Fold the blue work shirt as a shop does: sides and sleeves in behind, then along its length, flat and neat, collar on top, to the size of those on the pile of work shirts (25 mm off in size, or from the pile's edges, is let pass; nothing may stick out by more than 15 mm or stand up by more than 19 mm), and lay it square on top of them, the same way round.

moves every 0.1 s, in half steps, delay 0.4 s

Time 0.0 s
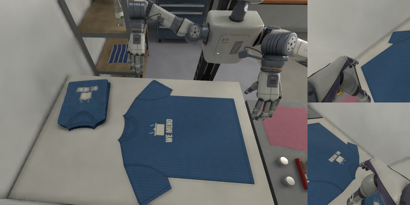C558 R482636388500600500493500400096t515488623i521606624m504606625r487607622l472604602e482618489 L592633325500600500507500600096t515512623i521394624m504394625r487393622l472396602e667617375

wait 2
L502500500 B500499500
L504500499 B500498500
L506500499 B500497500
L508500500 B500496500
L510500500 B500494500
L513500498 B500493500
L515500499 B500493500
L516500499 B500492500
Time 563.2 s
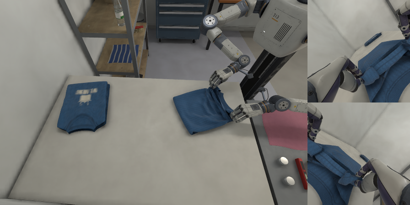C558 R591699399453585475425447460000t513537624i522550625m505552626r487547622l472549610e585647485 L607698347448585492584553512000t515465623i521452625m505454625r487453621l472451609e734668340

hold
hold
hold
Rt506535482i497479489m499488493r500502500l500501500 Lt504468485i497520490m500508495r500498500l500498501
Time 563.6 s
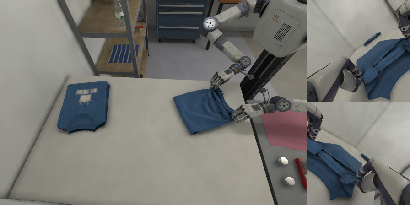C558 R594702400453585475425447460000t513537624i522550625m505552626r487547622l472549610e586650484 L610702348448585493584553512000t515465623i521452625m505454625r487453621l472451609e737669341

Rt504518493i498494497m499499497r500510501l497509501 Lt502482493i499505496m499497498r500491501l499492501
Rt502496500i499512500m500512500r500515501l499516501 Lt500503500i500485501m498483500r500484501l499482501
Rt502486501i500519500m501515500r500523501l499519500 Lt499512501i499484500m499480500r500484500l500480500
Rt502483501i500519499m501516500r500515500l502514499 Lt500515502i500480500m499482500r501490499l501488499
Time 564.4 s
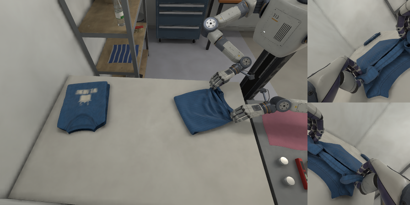C558 R595702400453585475425447460019t515530624i521564626m503564625r487567623l471567610e586650483 L611702348448585493584553512019t515471623i521438625m504436625r487437622l471432610e738669342

hold
hold
hold
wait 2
R502498502500500498500t500490500i500510500m500510500r500510500l500509500 L504498501t500510500i500490500m500490500r500490500l500489500
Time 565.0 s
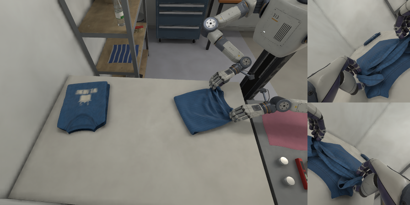C558 R595702400453585475425447460031t515524624i521570625m504570625r487571622l473572609e586650483 L611702348448585493584553512031t515476624i521430625m504430626r487430622l473428609e738669342

R505494503 L508496500500500498500
R507492506501500496500m500508500l500508500 L510494500499500496500r500492500
R509490506503500495500 L512492502499500494500
R509488506503500495500 L512490502501500494500
R509486504503500495500 L512488500501500494500t500501500
R507486504504500493500 L512484500500500492500
R505482503504500491500 L510482500500500490500
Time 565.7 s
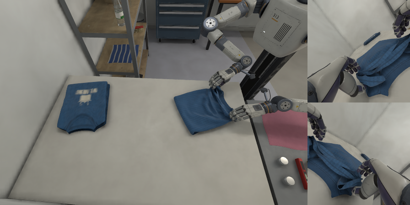C558 R596701401454586475425448460050t515515624i521579625m504580625r487580622l473581609e586650484 L612701348449586493585552512050t515485624i521421625m504420626r487420622l473417609e739667341

R502480502508500483500 L504480501503500484500
R498480500513500476500e489476512 L498480500505498476500
R495478497516500473500 L495476497504498470500
R493478496516500473500 L494478499505500466500
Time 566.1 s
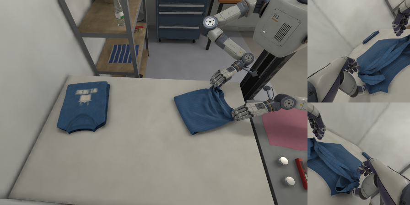C558 R598698402459589478422454458051t515514624i521580625m504580625r487580622l473583609e585648485 L615698349454589493588546512051t515486624i521420625m504420626r487419622l473417609e740660338

R493478496514500472500 L492480498505502466500
R491480496513500474500 L492480498504502470500
R492484498511500478500 L492482498503500476500
R495486497509500484500 L492486498502500480500
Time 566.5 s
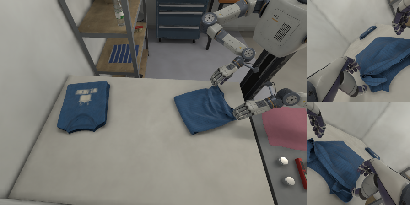C558 R598694402475596487415472455051t515514624i521580625m504580625r487581622l473583609e583643487 L616694348471596495595529514052t515487624i521420625m504420626r487419622l473417609e732656334

R493488496507500485500 L492488498502500482500
R495490497506500489500 L492490498503500486500
R496494499504500493500e498488500 L496494499502500492500
hold
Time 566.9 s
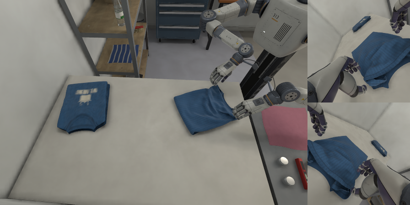C558 R597690402493600496412492453051t515514624i521580625m504580625r487581622l473583609e582641489 L615690348491600499599509514052t515487624i521420625m504420626r487419622l473417609e722656332

R500500500
hold
Rt500506500i500495500m500495500r500495500l500495500
R500502502500494500500 L498500500
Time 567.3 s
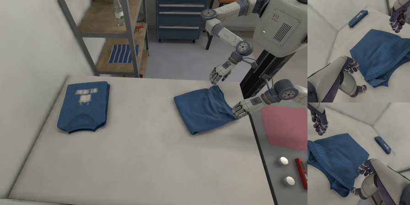C558 R597688402500600500412500453051t515514624i521580625m504580625r487581622l473583609e582640489 L614689348500600500599500514052t515487624i521420625m504420626r487419622l473417609e717657332

R502500502500490500500t500505500i500495500m500495500r500494500l500496500
R501500504500488500500t500503500i500499500m500499500l500497500 L498500500500500498500
R501500504500486502500t501513497i500494499m500497499
R502502502500484500500t500504499i500498500m500499500 L498500500500500498500
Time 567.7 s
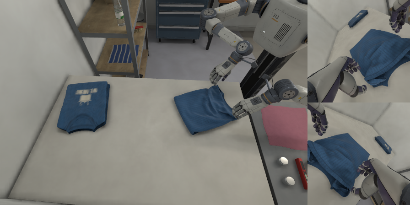C558 R597688401500600500412500453049t515515624i521579625m504579625r487579622l473581609e582639489 L614689348500600500599500514052t515487624i521420625m504420626r487419622l473417609e717657332

R502502502500482500500t501510498i500494499m500496499
R501502504500478500500t499494502i500502501m500500501 L498500500500500498500
R503502505500478500500
R503502505500476500500 L498500500500498498500
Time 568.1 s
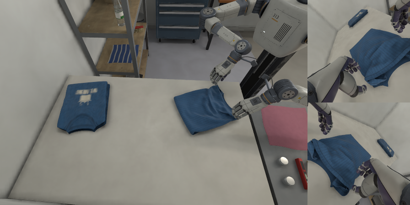C558 R597689402500600500417500444031t516526623i521572625m504574625r487574622l472576609e581639492 L614689348501600500599499514052t515487624i521420625m504420626r487419622l473417609e716657332

R503504505500474500500t500497500 L498500500501498496500
R503506505500470500500 L498502500
R503506507500468500500e496496528 L496502499501500496500
R503508505498466500500
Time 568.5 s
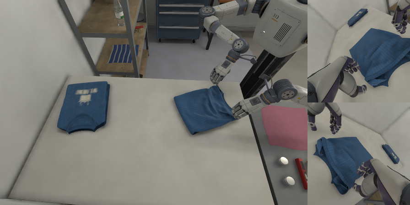C558 R597689403500600500426500433034t515524624i521572625m504573625r487574622l472576609e580639495 L613689348502600500599498514052t515487624i521420625m504420626r487419622l473417609e715657332

R503508505498466500500 L496500499499500496500
R503510507500466500500 L496502499
R503510505500462500500e498492522 L496502499501500496500
R503512505500462500500e498492518 L498504500
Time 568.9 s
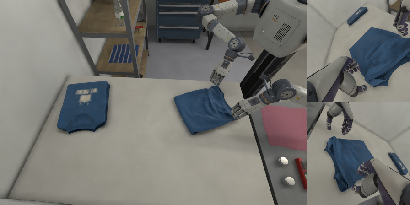C558 R598690404500600500442500419037t515521624i521573626m504573626r487574622l472576609e579639501 L613689348504600501599495515052t515487624i521420625m504420626r487419622l473417609e714657332

R503512505500464500500e499496514 L496504499501498496500
R502512502500464500500e499498514 L496502499501498496500
R502514502500464498500e498492510 L496502501501500496500
R502514502500472498500 L496506501501500496500
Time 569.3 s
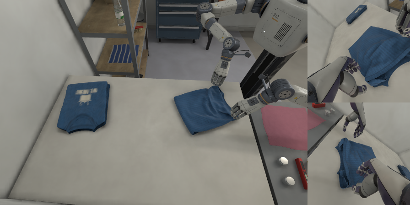C558 R599692405499600500466500406037t515521624i521573626m504573626r487574622l472576609e578638507 L612689348507600501599493515052t515487624i521420625m504420626r487419622l473417609e712658332

R502514502498480500500 L498510500501498494500
R502516502498484500500 L498512500501498494500
R502520502500486500500 L496516501501500494500
R502520500500488500500 L496518501499500494500
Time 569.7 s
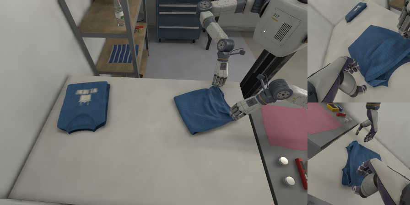C558 R599696406500600500496500400037t515521624i521573626m504573626r487574622l472576609e578636509 L612690348510599502598490516052t515487624i521420625m504420626r487419622l473417609e709659333

R502520500500490500500 L498520500499498494500
R502520500500490500500 L498520500501498496500
R502518500500490500500 L498518500501500496500
R502516500500492500500 L498516502501500496500
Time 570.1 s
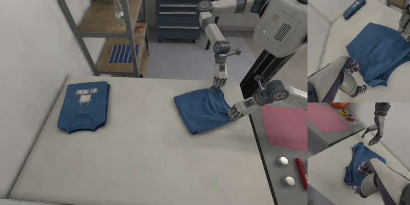C558 R600699406500600499506499400037t515521624i521573626m504573626r487574622l472576609e578638510 L611692348514599503598486516052t515487624i521420625m504420626r487419622l473417609e707659333

R500514500500494500500 L498516502501500496500
R502514500500494500500 L498516502
R502512500500494500500 L498512500500500498500
R500508500
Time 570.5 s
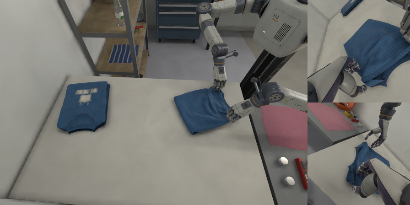C558 R600703406500600499514499401037t515521624i521573626m504573626r487574622l472576609e579640509 L611697348518598503597482517052t515487624i521420625m504420626r487419622l473417609e705661334

L500502500
hold
hold
Rt500505500i500494500m500494500r500494500l500495500 L506502501
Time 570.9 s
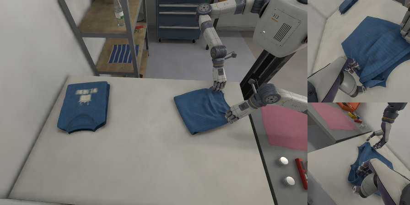C558 R600706406500600499519499402037t515521624i521573626m504573626r487574622l472576609e579641509 L610700348520598503596479517052t515487624i521420625m504420626r487419622l473417609e704662335

L512504502
Rt500505500i500494500m500494500r500494499l500495500 L513504505
Rt500505500i500494500m500494500r500494499l500495500 L513504505
Rt500504500i500494500m500494500r500494500l500495500 L515504505
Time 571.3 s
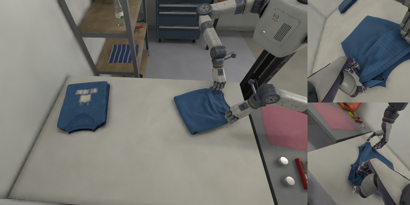C558 R600706406500600499519499402037t515521624i521573626m504573626r487573622l472575609e579642509 L610700348520598503596480517052t515487624i521420625m504420626r487419622l473417609e704662335

Rt500504500i500493500m500494500l500495500 L517504506
Rt500504500i500493500m500494500r500495500l500495500 L519506506
Rt500505500i500493500m500494500r500494500l500495500 L521506508
Rt500505500i500493500m500494500r500495500l500494500 L521506508
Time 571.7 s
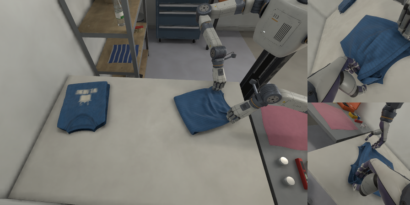C558 R600706406500600499519499402020t515528624i521563626m504563626r487564621l472567609e579642509 L614701349520598503596480517052t515487624i521420625m504420626r487419622l473417609e708662334

Rt500505500i500493499m500494499r500495500l500494500 L521506508500498498500e519490496
Rt500505500i500492499m500494500r500494500l500494500 L519506506
Rt500505500m500494500r500494500l501494500 L517504506
Rt500507499i500495498m500494499r501494500l501494500 L517506506
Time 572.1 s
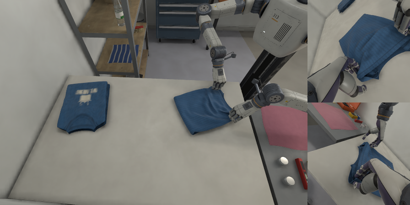C558 R600706406500600499519499402009t515533625i521556626m504557626r487558622l472562609e579642509 L618702351520598503596480517052t515487624i521420625m504420626r487419622l473417609e711661334

Rt500507499m500495499r501495500l500494500 L517506508
Rt502519493i499491496m500494497 L515504505
Rt504535485i498484493m501490495 L511502504
Rt507545475i497478488m501487492 L505502503
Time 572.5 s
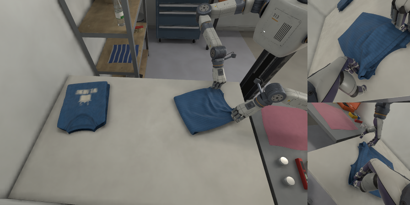C558 R600706406500600499519499402001t515535626i521550625m504551627r487551622l472554610e579641509 L622703352521598503596479518052t515487624i521420625m504420626r487419622l473417609e714660333

Rm501488493
Rt507541477
hold
hold
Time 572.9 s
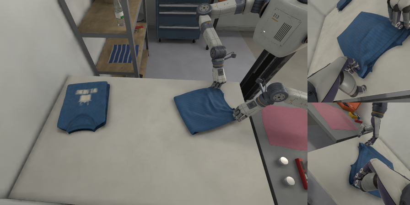C558 R600706406500600499519499402000t514539625i521546624m505549626r488547622l472549610e579641509 L625704353521598503596479518052t515487624i521420625m504420626r487419622l473417609e718659333

R500494500i497482490 L500492500500500502500
R498490498m501485492 L502482500501502504500
R497486495502500500500 L502474500501502506500
R495486493 L500470498498500508500
R492492488t508538478 L496470497497502514500
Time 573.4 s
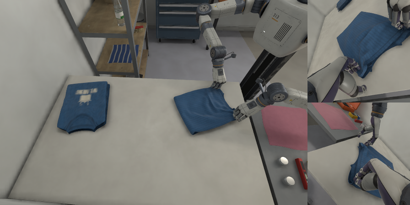C558 R600706406500600499519499402000t513541624i521544623m505551626r488547622l472549609e579641509 L625704353520598503596479518052t515487624i521420625m504420626r487419622l473417609e718659333

R489498485 L493470496496504518500
R489500483 L486472491498504518500
R489502483 L478478487499504516500
R491502486 L478486489498502512500
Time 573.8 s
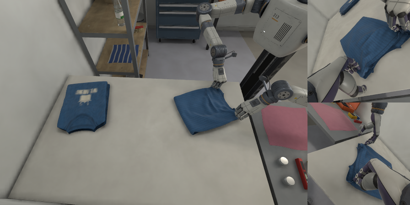C558 R600703405500600500519500402000t512544623i521544623m501551627r488547622l472549609e579640508 L625698353515599503597484517052t515487624i521420625m504420626r487419622l473417609e719657332

R492502490 L481490492498502510500
R497502495
L498500498
hold
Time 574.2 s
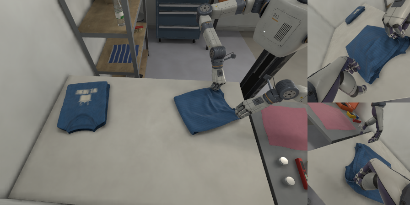C558 R597703401500600500519500402000t512544623i521544623m501551627r488547622l472549609e579640504 L620693351502600501599498514052t515487624i521420625m504420626r487419622l473417609e722655332

hold
R500504500 L500500500
R500508500
R500510500
R500508500
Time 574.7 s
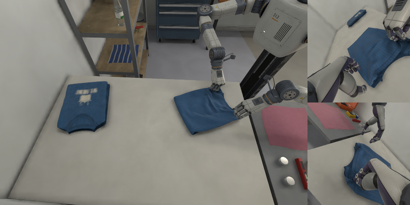C558 R597704401500600500519500402000t512544623i521543623m501551627r488547622l472549609e579640504 L619692350500600500599500513052t515487624i521420625m504420626r487419622l473417609e722655332

R500506500
hold
hold
hold
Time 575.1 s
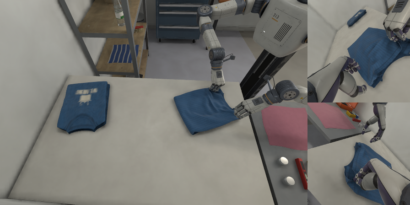C558 R596705401500600500519500402000t512544623i521544623m501551627r488547622l472549609e579641504 L619692350500600500599500514052t515487624i521420625m504420626r487419622l473417609e722655332

Rt508532482i498486492m504487492r499502500l500502500
Rt505513493i499501499m502500498r499507501l499509501
Rt503489500i500519502m502513499r499518500l499519501
Rt503478502i501523501m502514499r499520500l500520500
Rt504476502i501520501m502515498r501515500l501513499
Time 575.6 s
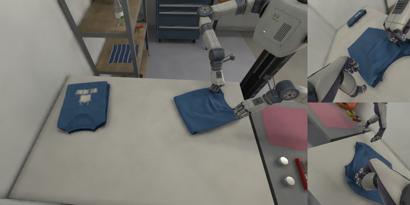C558 R597706401500600500519500402000t512544623i521544623m501551627r488547622l472549609e579642504 L619692350500600500599500514052t515487624i521420625m504420626r487419622l473417609e722655332

Rt501487501i500510500m502509499r501508500l501506499
Rt500497500m501504500l501502499
hold
hold
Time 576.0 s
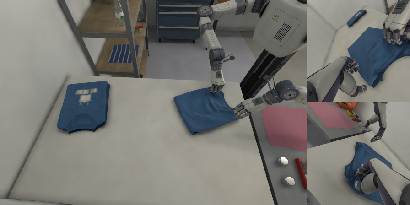C558 R597706401500600500519500402018t515531624i521564625m503564626r487566622l471569610e579642504 L619692350500600500599500514052t515487624i521420625m504420626r487419622l473417609e722655332

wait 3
R500494500500502498500t500488500i500512500m500512500r500512500l500513500 Lt500503500i500497500m500497500r500497500l500497500
R500490500500504498500t500487500i500513500m500513500l500512500 L502502502
R500488500500506500500t500489500r500510499 L502504502500498502500
R502486500500508500500i500504500l500504500e497488504 L502504502i500499500
R502484500498508500500e497486504 L502502502
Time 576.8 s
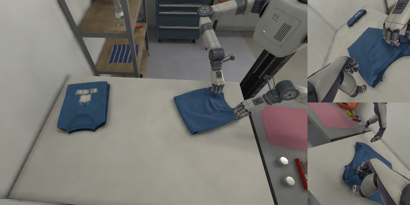C558 R597706401500600500519500402032t515523624i521571625m504571625r488571622l472573609e579642504 L619692350500600500599500514052t515487624i521420625m504420626r487419622l473417609e722655332

R502484500500508500500r500501500l500501500 L502502502
R502484500500510500500 L502504502
R502486498500512500500 L502506502500498502500
R504486501500512500500 L502504502
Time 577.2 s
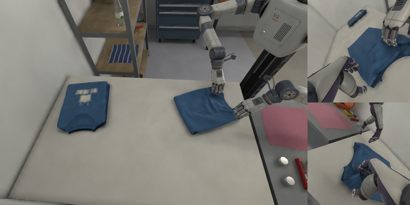C558 R597703401500600500515500401057t515511624i521583625m504583625r488583621l472585609e579640504 L619693351499600500599501514057t515489624i521417625m504417626r487416622l473414609e723656332

R504486501500514500500 L501502504
R502490500500520500500 L502502502
R504494501498528500500 L502504502500498500500
R506496501500532500500 L502502502500498502500
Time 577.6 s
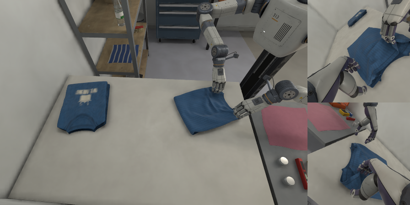C558 R597700401500600500507500400058t515510624i521583625m504583625r487584621l472586609e579638505 L619694351499600500599501515057t515489624i521417625m504417626r487416622l473414609e723656332

R506496501500534502500 L502502502
R508496500500534502500 L502502500
R508496500498536502500e503508484 L502504502
R506496499498536502500e504508482 L502504502500500502500
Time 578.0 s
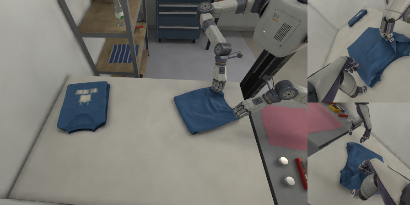C558 R598698401501600499492499400058t515510624i521583625m504583625r487584621l472586609e578638505 L619694352498600500599502516057t515489624i521417625m504417626r487416622l473414609e724656332

R506496501498536502500 L502502502
R508496502498536500500
R508498500500536500500 L500502502500498500500
R506500499500534502500e504502470 L500502502500498502500
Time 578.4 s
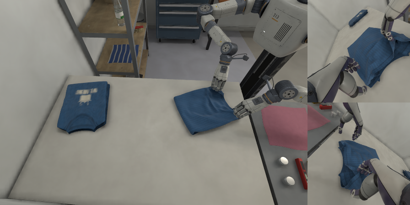C558 R599696401499600498463498407058t515510624i521583625m504583625r487584621l472586609e579640502 L620695352497600500599503516057t515489624i521417625m504417626r487416622l473414609e725656332

R508498500500530502500
R508498502500528502500 L502500500
R508498500500528500500
R506500499500526500500
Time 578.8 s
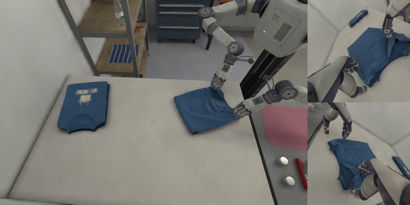C558 R601696401498600497442497419058t515510624i521583625m504583625r487584621l472586609e580643499 L620695352496600499599504517057t515489624i521417625m504417626r487416622l473414609e725656332

R506500499500522502500 L500502502
R506500501500520502500
R506500501500518500500 L500500500500500502500
R506500499500516500500 L500500500
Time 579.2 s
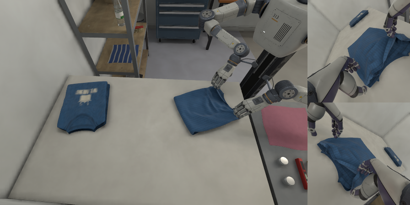C558 R602695401497600497424496435058t515510624i521583625m504583625r487584621l472586609e582644491 L620695353496600499598505517057t515489624i521417625m504417626r487416622l473414609e725656332

R504500499500514500500
R504500499500514500500
R504500501500512500500
R502500500500508502500
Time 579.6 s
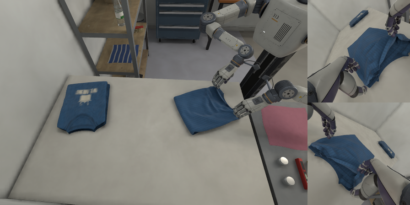C558 R603695401496600497416495446058t515510624i521583625m504583625r487584621l472586609e583646488 L620695353495600499598505517057t515489624i521417625m504417626r487416622l473414609e726656332

hold
R500502500500500500500
hold
hold
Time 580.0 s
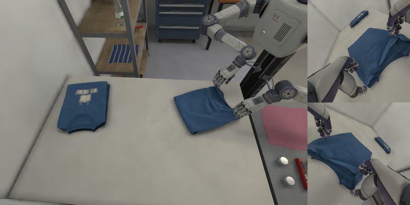C558 R604695401496600497411495455058t515510624i521583625m504583625r487584621l472586609e584647485 L620695353495600499598505517057t515489624i521417625m504417626r487416622l473414609e726656333

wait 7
Rt500502500i500498500m500499500r500499500l500499500 Lt500498500i500501500m500502500r500501500
R500504502t500504500r500497500l500497500 L500506500500498500500t500496500i500502500m500501500r500503500l500503500
R497510504500500498500t501512499i500494500m500497499 L500510500500498498500t501489499i500505500m500503499
R495518503503502496500t500504500i500498500m500499500 L500516500t500496500i500502500
R495522505t500498500m500498500 L498520502500498498500t500502500m500501500
R495526505503502496500 L500524502501496496500
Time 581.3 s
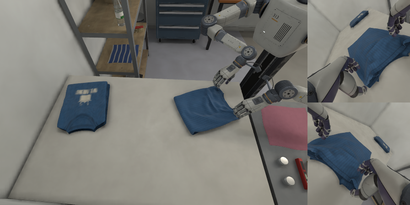C558 R604695401495600497410494456058t515510624i521583625m504583625r487584621l472585609e585647485 L620695353495600499598505517057t515489624i521417625m504417626r487416622l473414609e726656333

R495528505501504496500i500501500m500499500e501506506 L500526500501496496500
R495526505501504496500 L498524500501498496500
R495524505503502496500 L498522502501498496500
R495518505 L500518502
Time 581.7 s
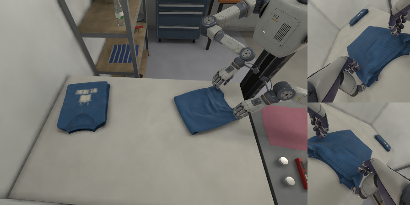C558 R604700402497600498410497457050t515515624i521579625m504581625r488581621l472583609e585650486 L620699353496600499598504519050t515485624i521420625m504420625r487419622l473417609e725659333

R497512504500502498500 L500514500500498498500
R500506502
R500502500500500500500 L500502500
hold
